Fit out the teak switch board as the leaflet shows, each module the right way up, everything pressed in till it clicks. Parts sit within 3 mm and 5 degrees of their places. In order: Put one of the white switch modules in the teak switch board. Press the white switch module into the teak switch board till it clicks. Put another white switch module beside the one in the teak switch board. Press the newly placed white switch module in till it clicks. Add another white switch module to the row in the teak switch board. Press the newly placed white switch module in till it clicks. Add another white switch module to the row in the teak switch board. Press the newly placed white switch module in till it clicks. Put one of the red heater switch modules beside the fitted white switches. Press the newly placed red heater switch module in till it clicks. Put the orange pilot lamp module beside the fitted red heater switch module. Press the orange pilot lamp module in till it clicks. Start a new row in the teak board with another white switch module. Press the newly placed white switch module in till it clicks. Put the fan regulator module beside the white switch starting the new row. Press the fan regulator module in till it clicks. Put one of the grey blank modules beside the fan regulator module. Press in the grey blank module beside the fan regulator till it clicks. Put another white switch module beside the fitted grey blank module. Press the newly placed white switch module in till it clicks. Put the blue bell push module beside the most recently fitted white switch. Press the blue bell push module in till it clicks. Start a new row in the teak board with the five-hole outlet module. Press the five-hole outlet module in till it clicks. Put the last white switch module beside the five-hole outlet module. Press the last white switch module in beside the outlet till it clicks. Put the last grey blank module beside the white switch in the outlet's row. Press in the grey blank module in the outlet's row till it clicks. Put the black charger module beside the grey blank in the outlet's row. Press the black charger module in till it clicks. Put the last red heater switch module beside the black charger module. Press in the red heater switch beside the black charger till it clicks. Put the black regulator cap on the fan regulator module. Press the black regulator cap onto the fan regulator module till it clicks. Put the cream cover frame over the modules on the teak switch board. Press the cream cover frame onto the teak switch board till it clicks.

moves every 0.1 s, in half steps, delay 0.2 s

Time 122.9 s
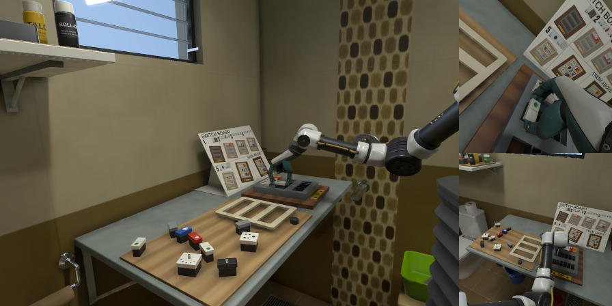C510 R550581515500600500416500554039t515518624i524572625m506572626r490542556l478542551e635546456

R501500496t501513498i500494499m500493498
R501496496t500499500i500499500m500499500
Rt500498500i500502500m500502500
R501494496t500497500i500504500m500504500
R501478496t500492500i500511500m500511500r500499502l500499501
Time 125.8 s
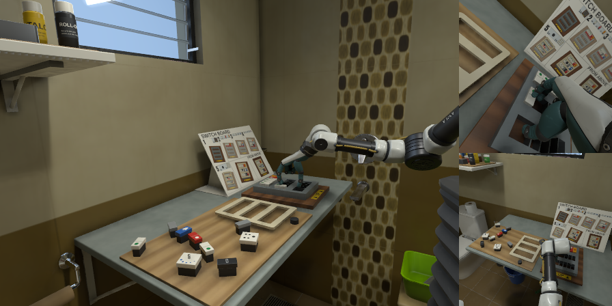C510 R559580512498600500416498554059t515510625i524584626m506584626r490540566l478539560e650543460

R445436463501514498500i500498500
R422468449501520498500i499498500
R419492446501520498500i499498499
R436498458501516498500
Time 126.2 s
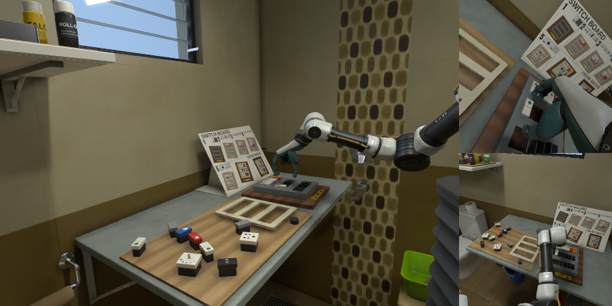C510 R549570506499600500421500561058t515510625i524584626m506584626r490540566l478539560e636547456

R467500479500510500500
R490498492
hold
hold
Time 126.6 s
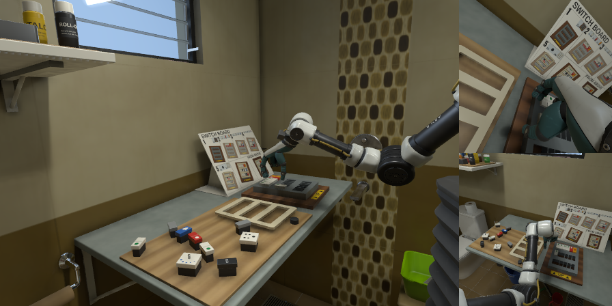C510 R541570501500600500426500567058t515510625i523583625m506584626r490540566l478539560e624551448

hold
R499496496 B500502503
B501508514
B502517528
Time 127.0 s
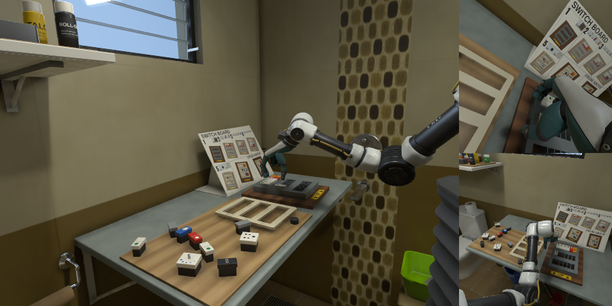C510 R540570501500600500426500567058t515510625i523583625m506584626r490540566l478539560e624551447

B503526543
B504534555
B504539565
B503543571
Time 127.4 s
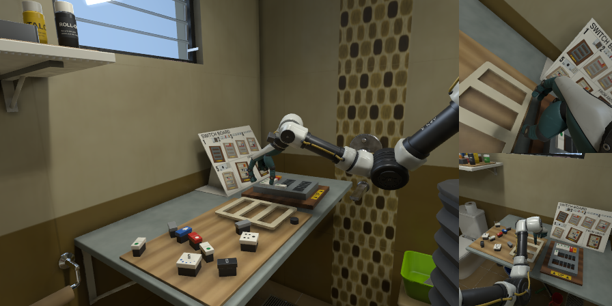C510 R520570479500600500418500558058t515510625i523583625m506584626r490540566l478539560e609551435

B503545575
B504544573
B504541568
B503537562
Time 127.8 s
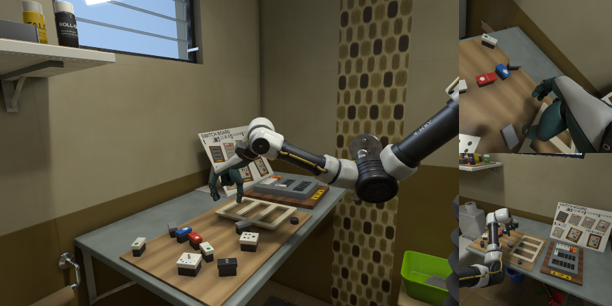C510 R493570439500600500409500542058t515510625i523583625m506584626r490540566l478539560e591551417

B502531552
B502523538
B502514524
hold
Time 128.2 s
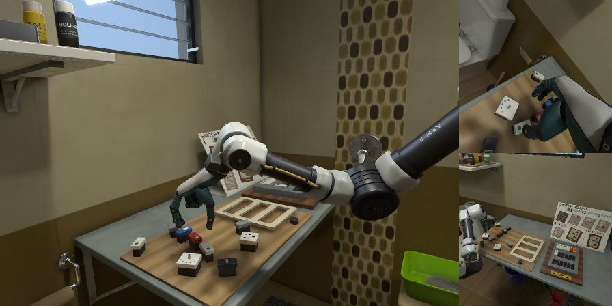C510 R476570399500600500403500526058t515510625i523583625m506584626r490540566l478539560e575551393

hold
hold
hold
hold
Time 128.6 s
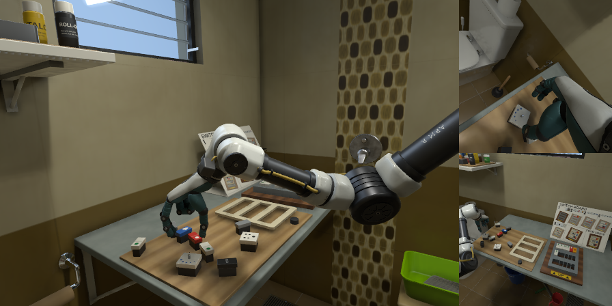C510 R473570394500600500403500523058t515510625i523583625m506584626r490540566l478539560e572551387

hold
hold
hold
hold
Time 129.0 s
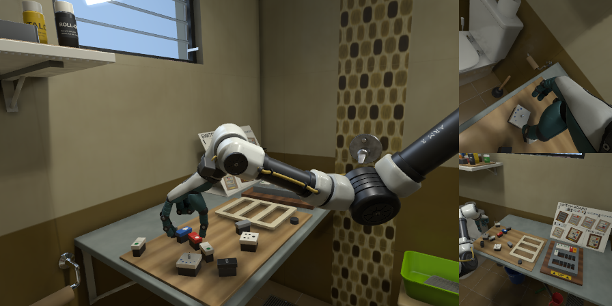C510 R473570393500600500403500523058t515510625i523583625m506584626r490540566l478539560e572551386

hold
hold
R503518503
R503538505500502500500
R504550508
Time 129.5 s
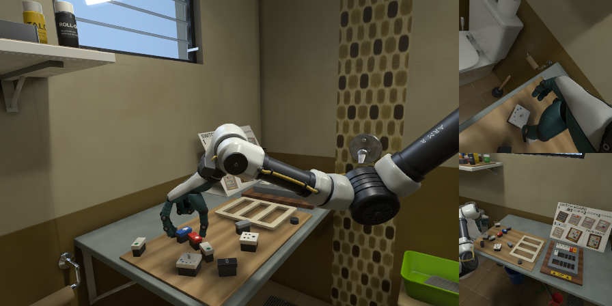C510 R474570393500600500403500523058t515510625i523583625m506584626r490540566l478539560e572551387

R503546505
R503540503
R502534501
R503528499
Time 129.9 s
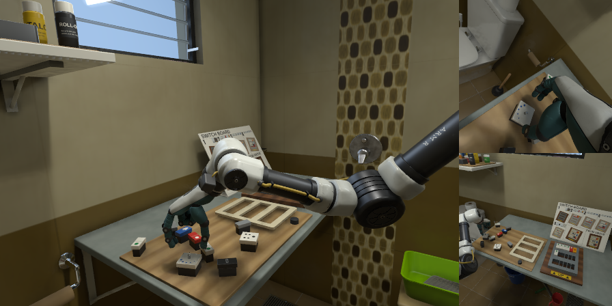C510 R474579395500600500403500524058t515510625i523583625m506584626r490540566l478539560e575553386

R503524497
R503518499
R503516499
hold
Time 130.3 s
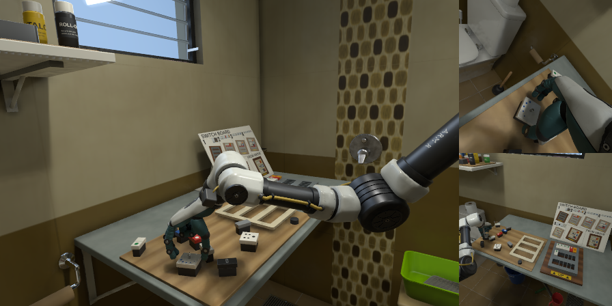C510 R474585395500600500403500524058t515510625i523583625m506584626r490540566l478539560e576554385

hold
R501496498
hold
hold
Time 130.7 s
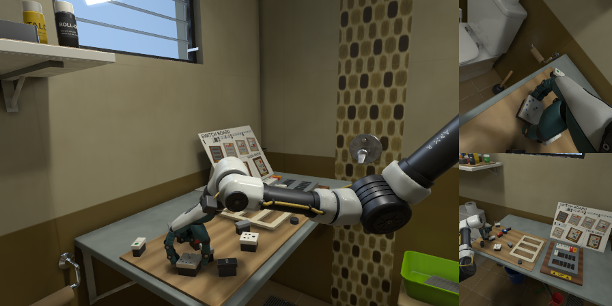C510 R474588395500600500403500524058t515510625i523583625m506584626r490540566l478539560e576555384

Rt500511500i500488500m500488500
hold
Rt500511500i500489500m500489500
Rt500500499i500499500m500499499
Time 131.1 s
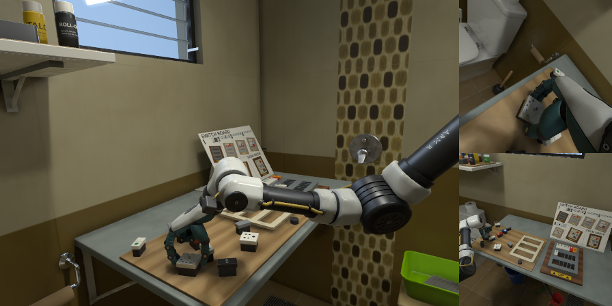C510 R473588395500600500403500524046t515516625i524576626m506577626r490540566l478539560e576555384

Rt501510498i499496499m500496498r500501499l501500499
Rt502520496i499492498m500492497r500500497l501500497
Rt502526494i499489497m499488496
Rt502524495r500500497l501500497
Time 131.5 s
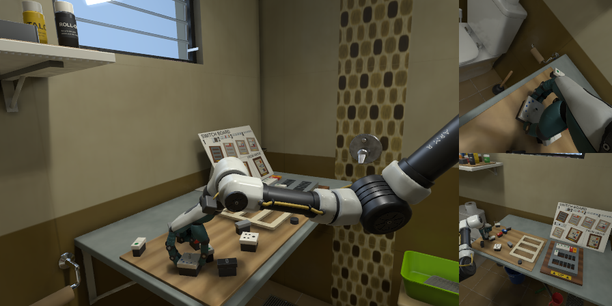C510 R473588395500600500403500524042t515517624i523574625m507574625r490540565l479539559e576555384

Rt502525494i499487497m499487496r500500497
Rr500500497l501500498
Rr500500497l500500498
hold
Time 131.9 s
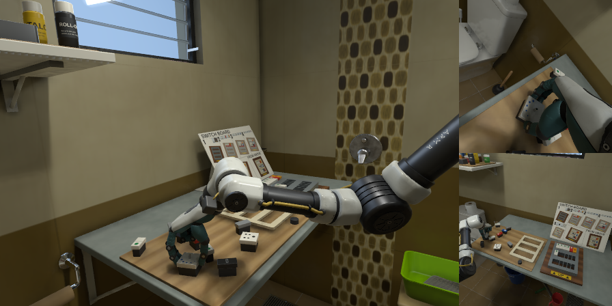C510 R474588395500600500403500524040t515518624i524573625m506573625r490540561l479539556e576555384

Rt501525494r500501497l500500498
hold
R503484499
R503462499r499501499l500501499
R502434501
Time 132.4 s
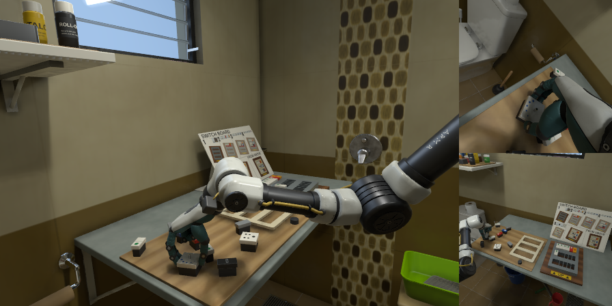C510 R474588395500600500403500524040t515518624i524573625m506574625r491540558l479539553e576555384

R504412501500502500500
R508414513500514500500r500501499l500501499
R515438537500534500500
R523468558500550500500
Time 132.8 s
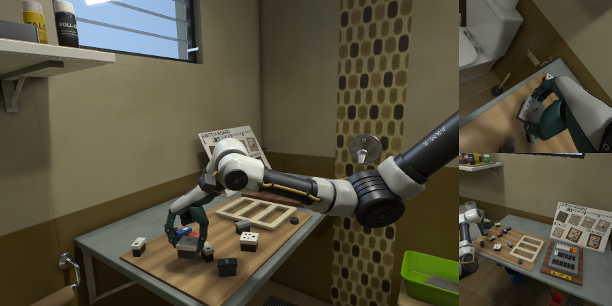C510 R474573396500600500404500527040t515518624i524573625m506574625r490541557l478540552e574551388

R530486571500558500500
R531496573500562500500
R531496573501562498500
R530496571501562498500
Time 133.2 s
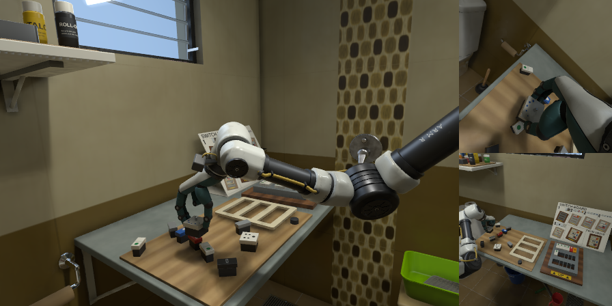C510 R478570407499600499417500556040t515518624i524573625m506574625r490542556l478541551e574550391

R528494570502562501500
R529496572502562501500
R529496572500562500500
R526496563500554500500
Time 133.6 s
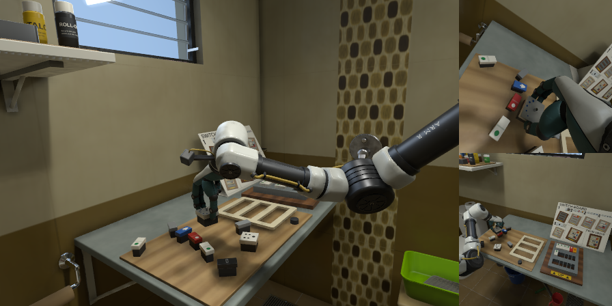C510 R484570424499600500453500589040t515518624i524573625m506574625r490542556l478541551e573547394

R520494549501544498500
R514496530501528498500
R509496511
hold
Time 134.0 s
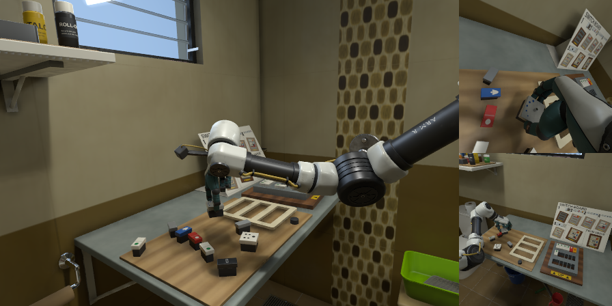C510 R488570434500600499481501598040t515518624i524573625m506574625r490542556l478541551e570544395

R503496497502500501500
hold
hold
hold
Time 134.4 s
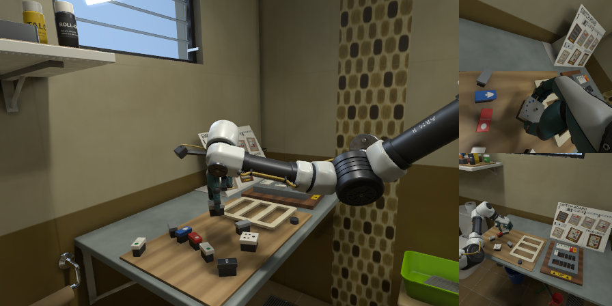C510 R488570435500600500484500599040t515518624i524573625m506574625r490542556l478541551e569543394

R503494499 B503499494
B509497483
B516495471
B523494459
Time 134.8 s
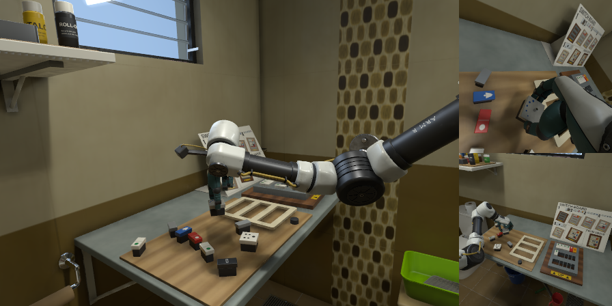C510 R489569436500600500486500599040t515518624i524573625m506574625r490542556l478541551e569543395

B529492448
B533490439
B537488432
B540486427
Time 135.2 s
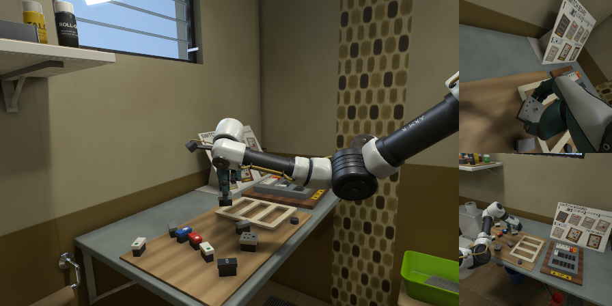C510 R496569455500600500498500600040t515518624i524573625m506574625r490542556l478541551e570543402

B542485422
B542485420
B543486420
B542486423
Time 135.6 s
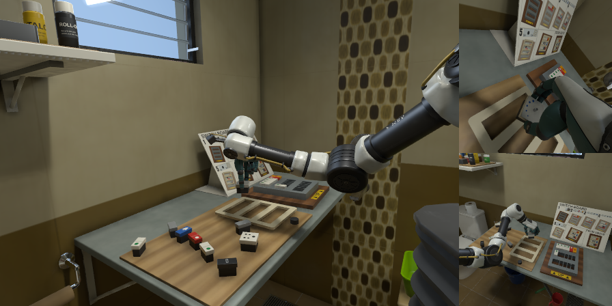C510 R516570488500600500523500597040t515518624i524573625m506574625r490542556l478541551e575543419

B540487426
B536488433
B531490442
B526491451
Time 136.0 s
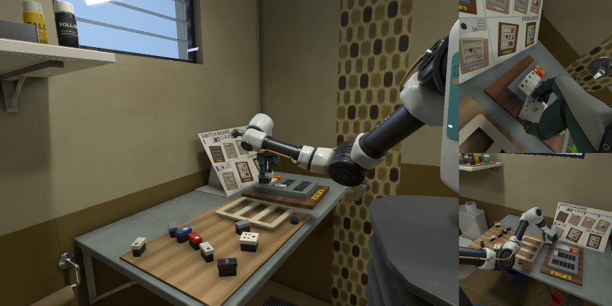C510 R539570511500600500544500590040t515518624i524573625m506574625r490542556l478541551e583543431

B521493461
B515496473
B508498486
hold
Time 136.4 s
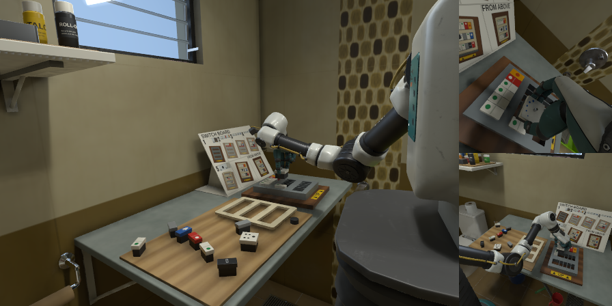C510 R553570521500600500554500584040t515518624i524573625m506574625r490542556l478541551e588543437

hold
hold
hold
hold
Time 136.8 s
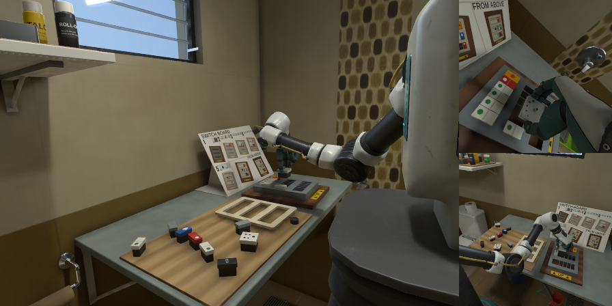C510 R555569522500600500555500584040t515518624i524573625m506574625r490542556l478541551e589543438

hold
hold
hold
R503516497501500503500
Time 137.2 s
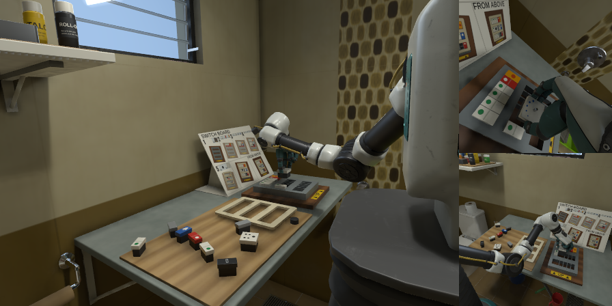C510 R555570522500600500555500584040t515518624i524573625m506574625r490542556l478541551e588543438

R503536497m500488497r500501499l500501500
R503544497501500503500
R501532498
R501514498
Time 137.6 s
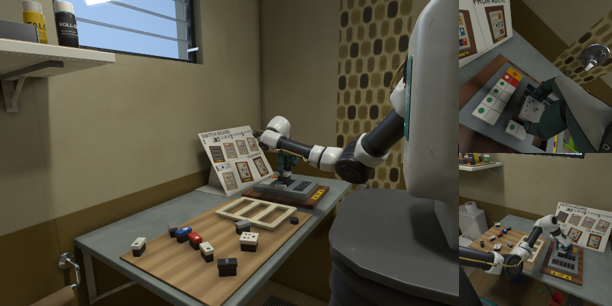C510 R555575522499600501555500584040t515518624i524573625m506574625r490542556l478542551e589544437

R499502496
hold
R501496496
hold
